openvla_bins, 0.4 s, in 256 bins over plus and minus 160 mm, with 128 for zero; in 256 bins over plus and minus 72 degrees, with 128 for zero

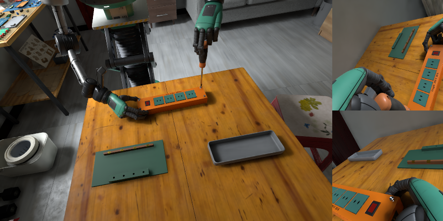R -103 -17 725, 83 6 55, 37 69 -62, 68, tips 15 6 125, 24 90 125, 7 88 125, -10 43 56, -22 42 51. L 128 -218 603, 12 66 74, 44 -70 56, 24, tips 14 -27 124, 23 -65 125, 6 -67 126, -10 -43 56, -21 -38 54. Base. Camera 1237, -10 -64 -77

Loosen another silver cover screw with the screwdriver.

128 128 128 128 128 128 142 128 128 128 128 128 128 128 128 128 128 128 128 128 128 128 132 127 127 135 173 184 25 128 128 128 128 128 128 128 128 128 128 128 128 128 128 128 128 128 128
